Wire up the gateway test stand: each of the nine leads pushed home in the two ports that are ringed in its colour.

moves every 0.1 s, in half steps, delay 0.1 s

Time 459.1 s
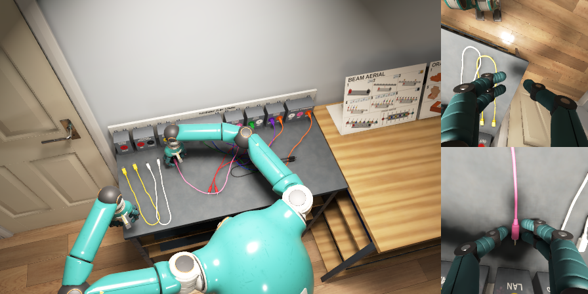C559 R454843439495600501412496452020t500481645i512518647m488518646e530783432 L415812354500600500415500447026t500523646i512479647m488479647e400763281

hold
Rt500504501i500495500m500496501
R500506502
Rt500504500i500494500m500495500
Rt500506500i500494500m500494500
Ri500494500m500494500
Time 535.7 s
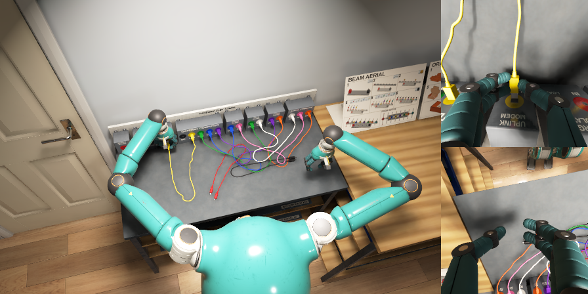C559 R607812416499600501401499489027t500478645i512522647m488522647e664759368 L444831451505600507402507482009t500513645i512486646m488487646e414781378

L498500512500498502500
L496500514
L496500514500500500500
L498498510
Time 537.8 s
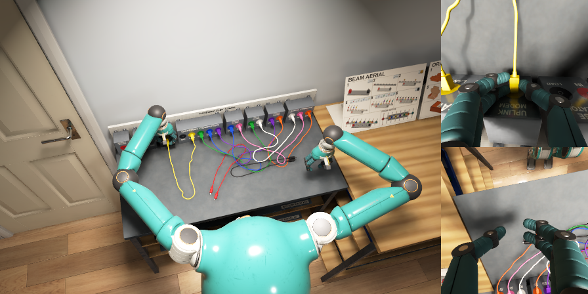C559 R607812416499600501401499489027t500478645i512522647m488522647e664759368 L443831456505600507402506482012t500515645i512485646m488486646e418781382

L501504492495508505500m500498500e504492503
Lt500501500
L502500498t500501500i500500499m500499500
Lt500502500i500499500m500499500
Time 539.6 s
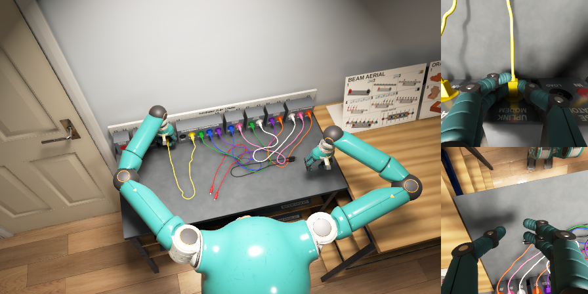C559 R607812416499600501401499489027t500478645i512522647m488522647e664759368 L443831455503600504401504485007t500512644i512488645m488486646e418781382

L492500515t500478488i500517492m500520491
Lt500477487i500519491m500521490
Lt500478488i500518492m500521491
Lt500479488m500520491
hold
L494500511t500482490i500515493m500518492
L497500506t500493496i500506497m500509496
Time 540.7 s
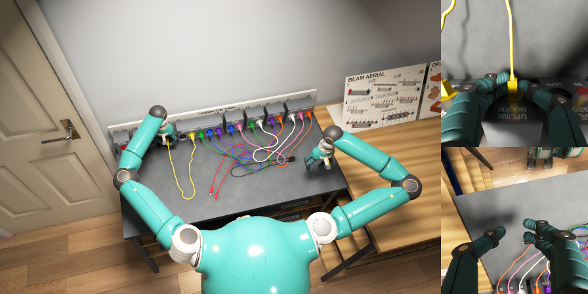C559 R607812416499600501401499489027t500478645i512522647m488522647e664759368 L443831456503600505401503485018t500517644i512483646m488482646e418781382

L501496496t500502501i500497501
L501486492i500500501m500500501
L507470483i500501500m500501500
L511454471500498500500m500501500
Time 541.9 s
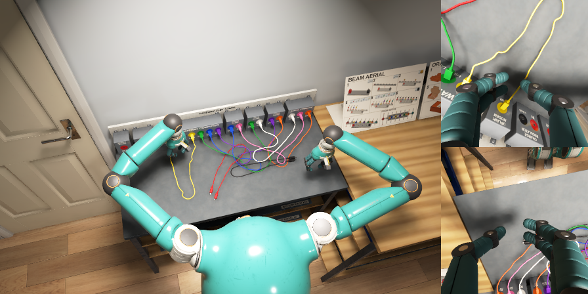C559 R607812416499600500401499489027t500478645i512522647m488522647e664759368 L460816433499600505437503423019t500518645i512483646m488482646e413772374

L550504449498420498500
L550504451498420498500
L552504451498422500500e512486512
L552504451498422500500
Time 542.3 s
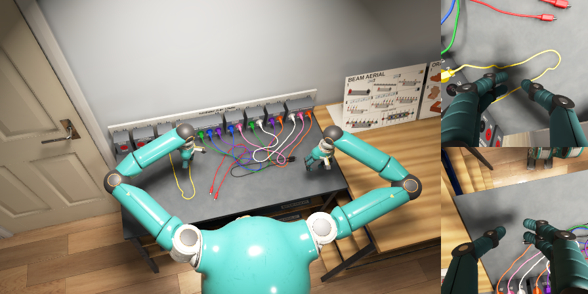C559 R607812416499600501401499489027t500478645i512522647m488522647e664759368 L471817422497600504491504401020t500519645i512482647m488482647e414771375

L552504451498420498500
L550504451500420498500
L552508449498422500500
L555512448498424500500
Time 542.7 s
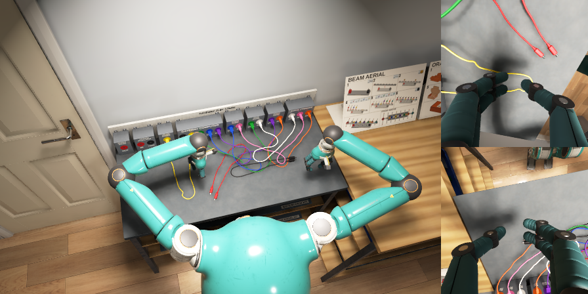C559 R607812416499600501401499489027t500478645i512522647m488522647e664760368 L483818411495600502548504412020t500519645i512482647m488482647e417768379

L555518448498428500500
L553526447498432500500
L546532452500444498500
L536536461500460498500
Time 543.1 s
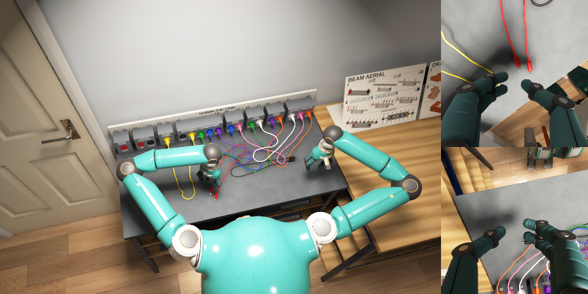C559 R607812416499600501401499489027t500478645i512522647m488522647e664760368 L495823400495600499585504447020t500519645i512482647m488482647e424768385

L527536472498474500500e520506517
L519530481
L510516489
L503506496
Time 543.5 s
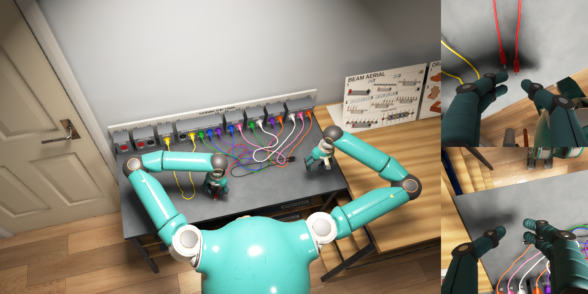C559 R607812416499600500401499489027t500478645i512522647m488522647e664760368 L500830394495600498592504461020t500519645i512482647m488482647e428769389

L500502500
hold
hold
L502504502
L504512503
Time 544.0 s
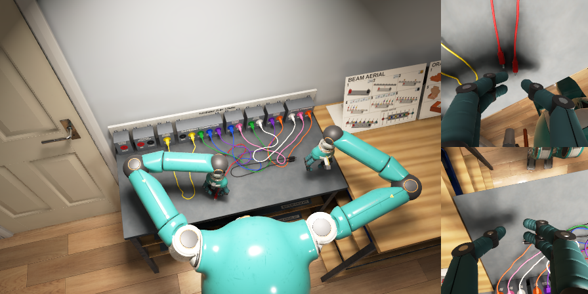C559 R607812416499600501401499489027t500478645i512522647m488522647e664760368 L500830394495600498592503461020t500519645i512482647m488482647e429770390

L505520505502500500500
L507526507
L509534507502500498500
L509540507
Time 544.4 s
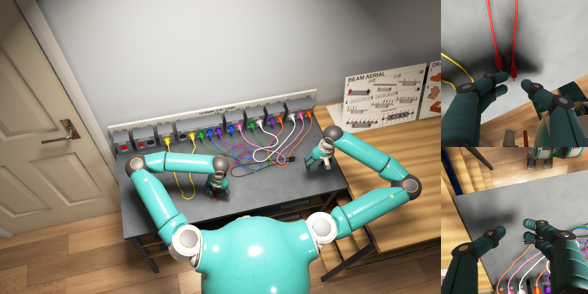C559 R607812416499600501401499489027t500478645i512522647m488522647e664760368 L502835395495600499592504461020t500519645i512482647m488482647e430772391

L505538507
L503534505
L502524502
L500516500
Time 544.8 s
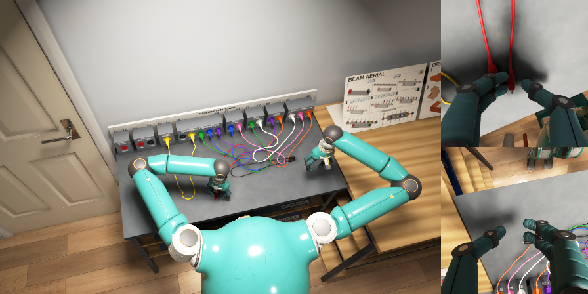C559 R607812416499600501401499489027t500478645i512522647m488522647e664760368 L503843396496600499592503461020t500519645i512482647m488482647e431777392

hold
L500502498
hold
Lt500501501
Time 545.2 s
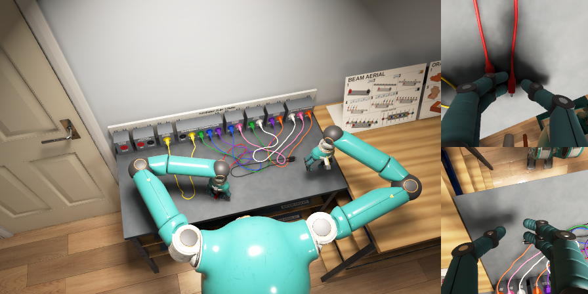C559 R607812416499600501401499489027t500478645i512522647m488522647e664760368 L503844396496600499592503461019t500518645i512482647m488482647e431779393

Lt500502501
L496502499500506500500
L494504501500512500500t500497500i500504500m500504500
L496506501500510502500t500495500i500505500m500505500
L496508499500504502500i500505500m500505500
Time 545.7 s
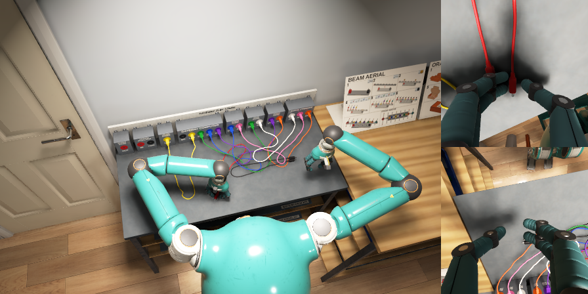C559 R607812416499600501401499489027t500478645i512522647m488522647e664760368 L503844397497600500590503457020t500519645i512483647m488482647e430779392

Lt500495500i500505500m500505500
Lt500495500i500505500m500505500
Lt500495500i500505500m500505500
L496508501t500499500i500503500m500506500
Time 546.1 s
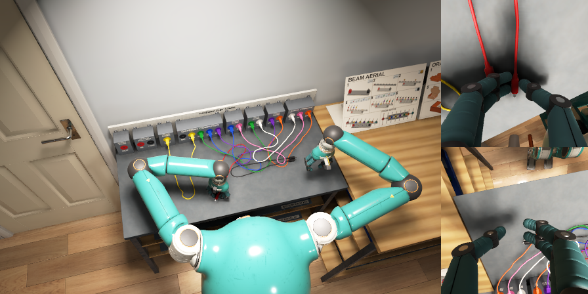C559 R607812416499600501401499489027t500478645i512522647m488522647e664760368 L503844396497600500589503455010t500515646i512488647m488488647e430779392

L496502501t500492497i500505498m500505498
L496494501t500484493i500511495m500511495
L498480502t500478489i500516492m500515492
L500466500t500482491i500513493m500513493
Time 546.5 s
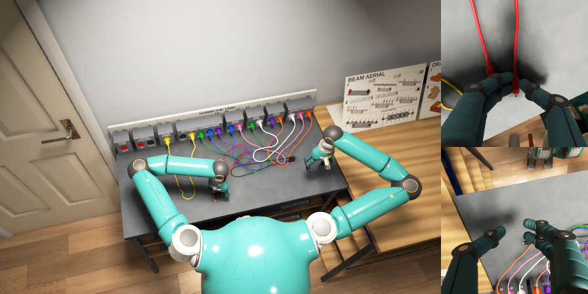C559 R607812416499600500401499489027t500478645i512522647m488522647e664760368 L502844396496600499590503456006t500514645i512490647m488490647e430779392

L500460500t500485494i500512495m500511495
L500462500
L500472500
L500482500
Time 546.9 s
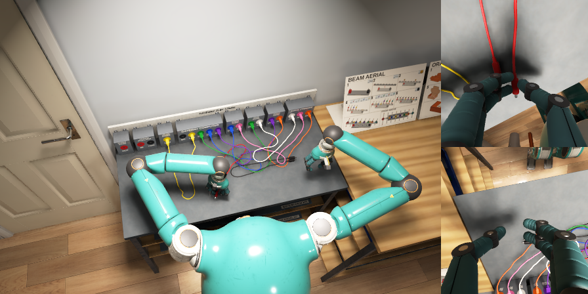C559 R607812416499600501401499489027t500478645i512522647m488522647e664760368 L502836397496600500590504456005t500513645i512491646m488490646e430774391

L500490500
hold
hold
hold
L499490504
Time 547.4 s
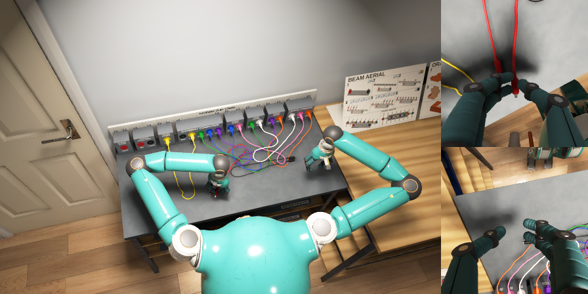C559 R607812416499600501401499489027t500478645i512522647m488522647e664760368 L502833397496600500590504456005t500513645i512490647m488490646e430773391

L499480508
L500464512500502500500
L501450516500506500500
L501436522500520500500e505466495
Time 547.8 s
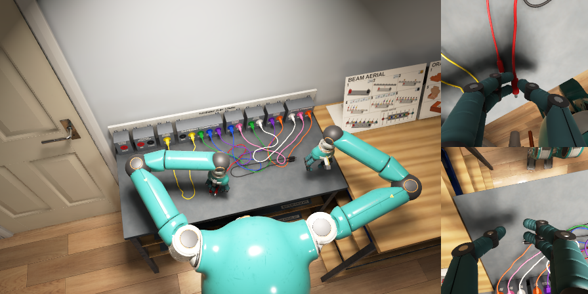C559 R607812416499600501401499489027t500478645i512522647m488522647e664760368 L502829398496600500589504455005t500513645i512490647m488490646e430770391

L500428524500532500500e505460493
L500424526502540500500e507466495
L500424526506544499500
L500426524514548498500
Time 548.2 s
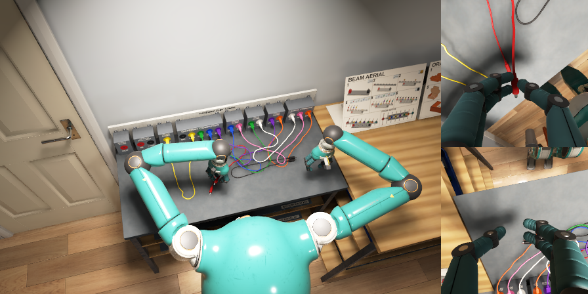C559 R607812416499600501401499489027t500478645i512522647m488522647e664760368 L502814403496600501578504437005t500513645i512490647m488490646e431763389

L501426522523550497500
L499430518524550500500
L499430518524552502500
L500430516524552504500
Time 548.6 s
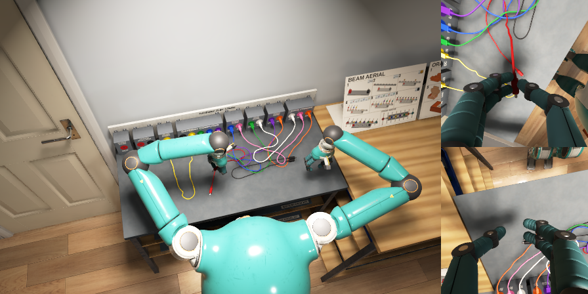C559 R607812416499600501401499489027t500478645i512522647m488522647e664760368 L502797408500599516550514414005t500513645i512490647m488490646e431757387

L500430514525552506500
L500430512527552508500
L498432512526552512500e494478485
L498432510528552514500e492466474
